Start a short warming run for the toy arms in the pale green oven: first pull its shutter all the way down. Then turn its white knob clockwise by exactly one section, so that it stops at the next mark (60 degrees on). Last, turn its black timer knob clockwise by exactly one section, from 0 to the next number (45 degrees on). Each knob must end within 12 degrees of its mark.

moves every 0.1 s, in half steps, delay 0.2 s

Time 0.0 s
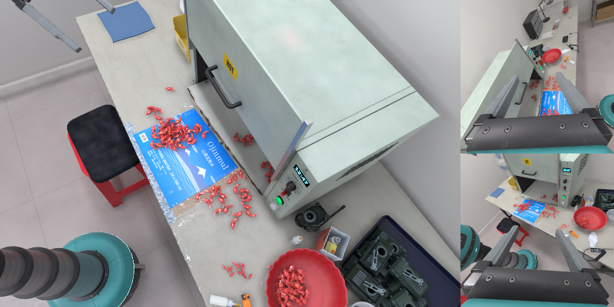C565 R462608208519560578585530456080e400613146 L446589349577545455438535429080e364617361

hold
R500504500 L500504500
R500516500e500516500 L500516500e500516500
R500532500e500534500 L500532500e500534500
R500546500e500544500 L500546500e498544499
R500550500e496546499 L500550500e495548496
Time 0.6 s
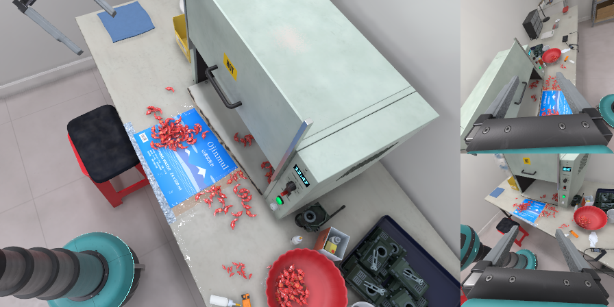C565 R462611208519560578585530456080e400617146 L446593349577546455438535429080e364621361

R500546500e496542499 L500546500e497542497
R500540500e498538499 L500540500e498538499
R500536500e500538500 L500536500e500536500
R500536500e500536500 L500534500e502536501
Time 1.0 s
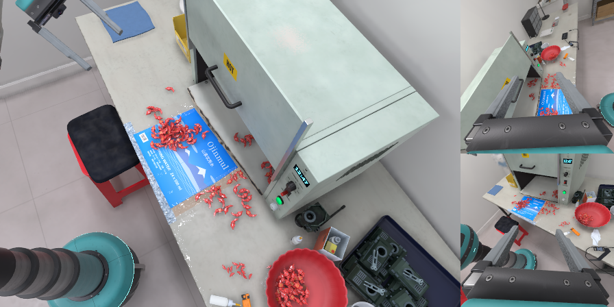C565 R462620208519560578585530456080e400624146 L446602349577545455438535429080e363629361

R500536500e500536500 L500536500e502536501
R500536500e500538500 L500538500e500538500
R500534500e502536501 L500534500e502536501
R500524500e504530501 L500524500e506528505
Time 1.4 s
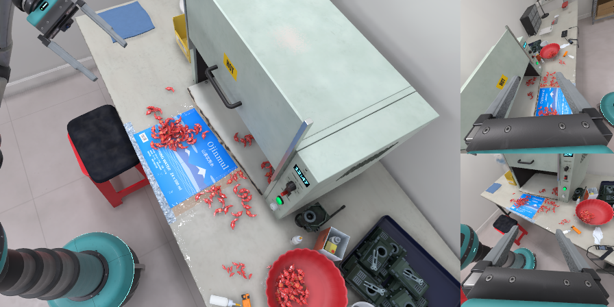C565 R462628208519560578585530456080e400632146 L446610349577546455438535429080e363637361

Re504516501
hold
hold
hold
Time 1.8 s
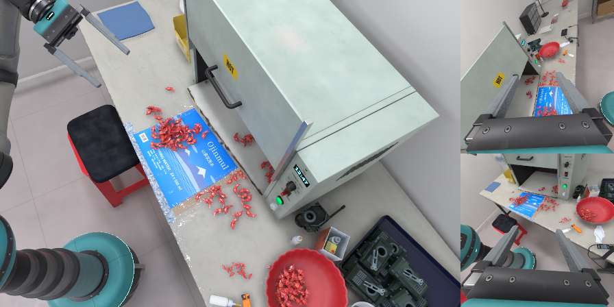C565 R462632208519560578585530456080e400638146 L446614349577545455438535429080e364642361

hold
R500502500 L519512508508500506490
L539522516516500513480
L555532524522500518500
L566538530526500521482
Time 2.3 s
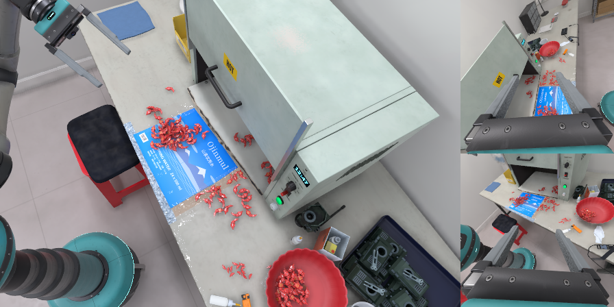C565 R462632208519560578585530456080e400638146 L448615349576548456438535430078e365641362

L572540532528500523500
L572538532529500521490
L569538532529500521500
L569538532529500521490
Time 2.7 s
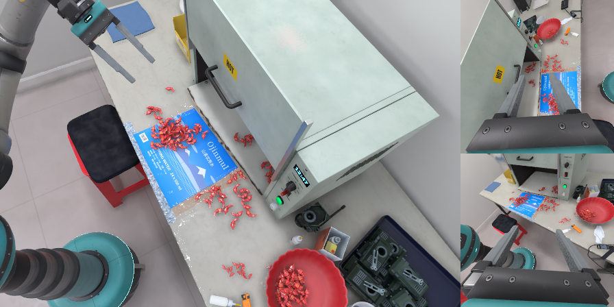C565 R462632208519560578585530456080e400639146 L462623355567566466432537437051e375632366

L570536534529500521500
L570536534529500521500
L567534531528498520500
L563530530526498519500
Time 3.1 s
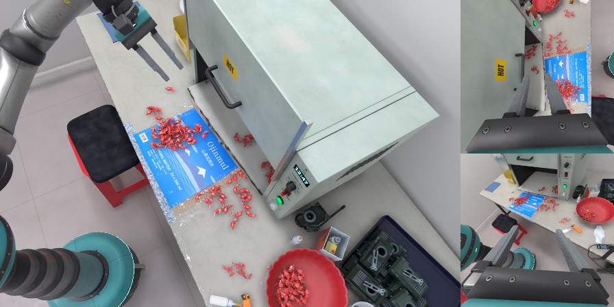C565 R462633208519560578585530456080e400639146 L477631362555582482425538446032e391624367

L550524525521500515500
L535516518517500511500
L517506511
hold
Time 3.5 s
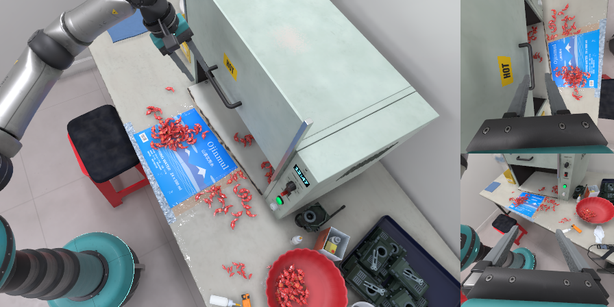C565 R463633208519560578585530456080e400639146 L490638368542591497420536452032e408621364

L500500500
hold
L503504500
L514526501
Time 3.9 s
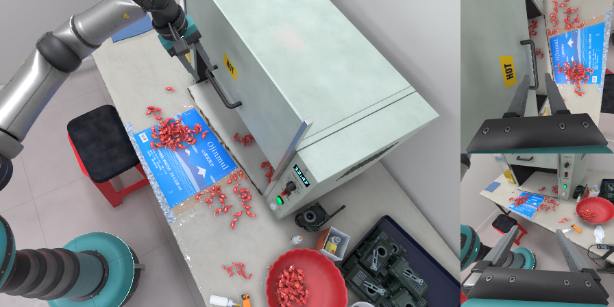C565 R462633208519560578585530456080e400639146 L492639369540592501419536454032e412621363

L528550500
L536562500
L537562502500498500500
L528552500
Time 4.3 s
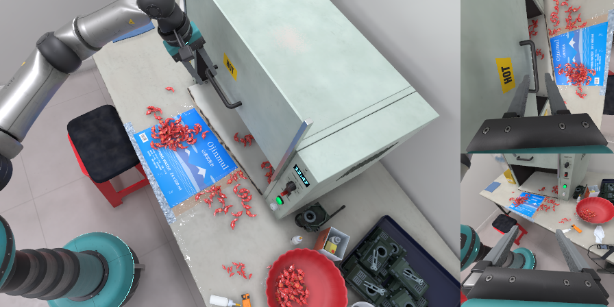C565 R462633208519560578585530456080e400639146 L495644369540592501419536454032e412622363

L520540501500500500500
L512526502
L507514501
L503506500
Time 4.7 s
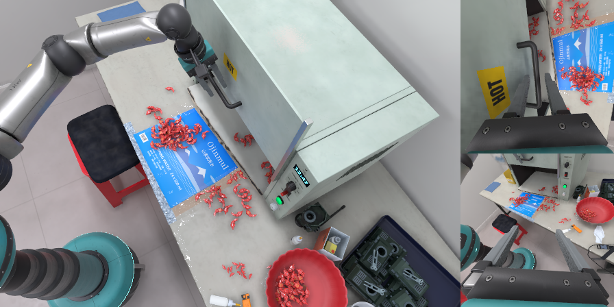C565 R462633208519560578585530456080e400639146 L502656369540592501419536453032e414623362

L500502500
hold
L499500502500500500468
L500500500
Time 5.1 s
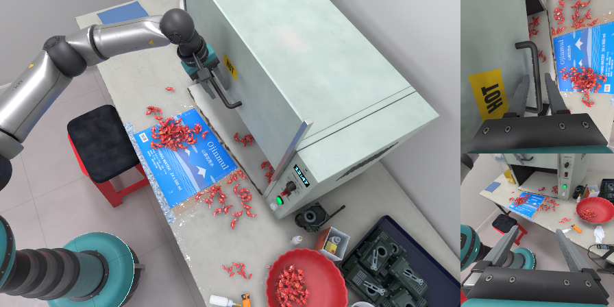C565 R462633208519560578585530456080e400639146 L503658369540592501419536453032e414623362

L500500500
hold
hold
hold
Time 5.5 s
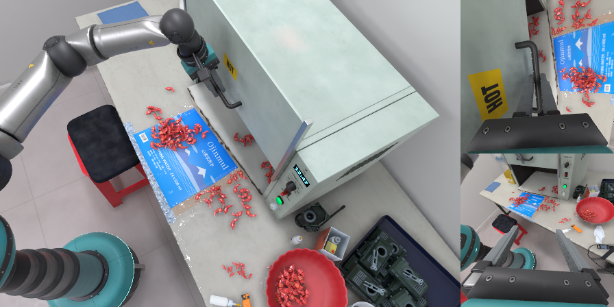C565 R462633208519560578585530456080e400639146 L503658370540592501419536453012e414623362

L500504500
L498526499
L498554499
L498584499
L497604500
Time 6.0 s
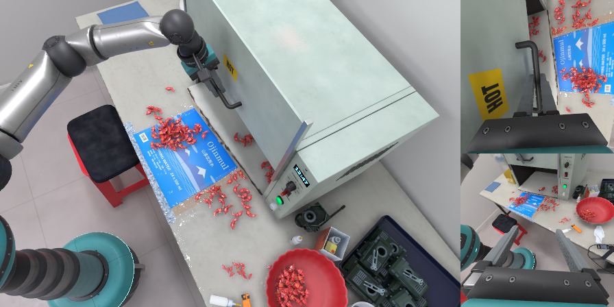C565 R462633208519560578585530456080e400639146 L503661370540592501420536453012e413624363

L497616500
L497618500
L496616499
L496614499
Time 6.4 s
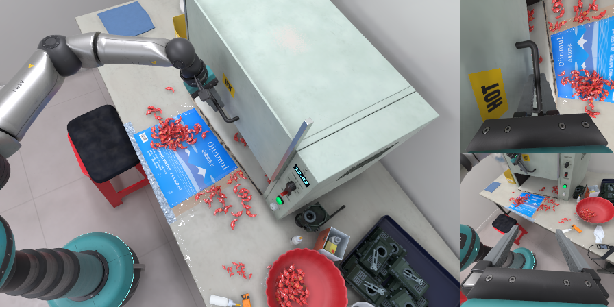C565 R462633208519560578585530456080e400639146 L503680370541591501420537453012e411624364

L496612499
L494604501
L494588501
L494570501
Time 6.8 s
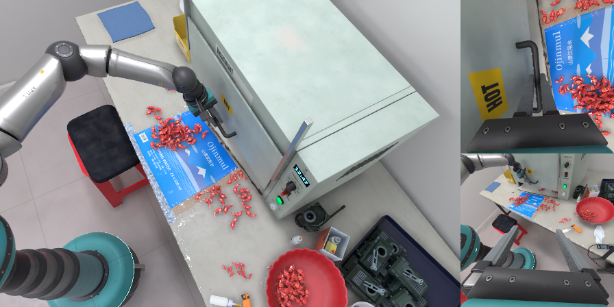C565 R462633208519560578585530456080e400639146 L503703370541591501420537453012e414628362

L494552501
L494536501502500504500
L494522501
hold
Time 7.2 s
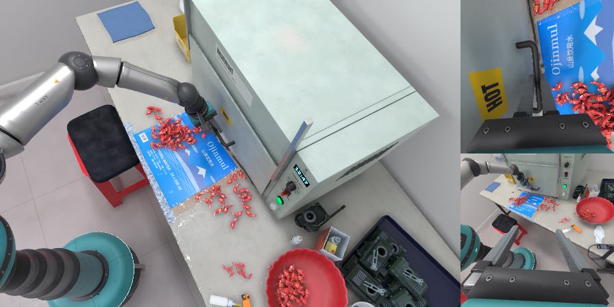C565 R462633208519560578585530456080e400639146 L503718370541591501420537453012e418633360

hold
hold
L494512501502500504514
hold
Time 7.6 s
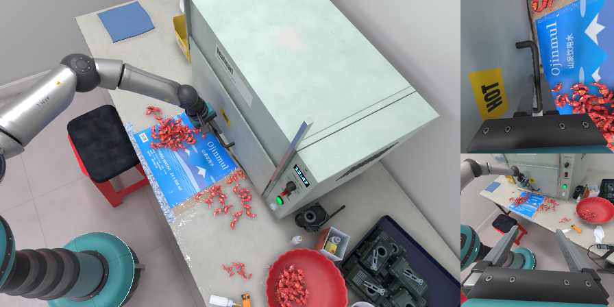C565 R462633208519560578585530456080e400639146 L503719370541591501420537453012e419634360

hold
hold
L496486502501502498506
L488462508504504498500
